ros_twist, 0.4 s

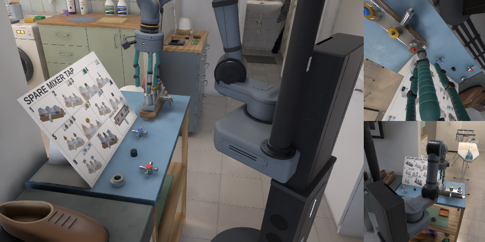R 479 153 149, 6 6 -100, -88 -46 -8, 62. Base. Camera -286 796 563, 58 -64 -50, -73 -68 2

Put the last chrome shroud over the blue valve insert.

twist: {linear: {x: -0.127, y: 0.184, z: -0.045}, angular: {x: 0.53, y: -0.45, z: 0.71}}
gripper: {position: 0.062}
cmd_vel: {linear: {x: 0.000, y: 0.000}, angular: {z: 0.000}}
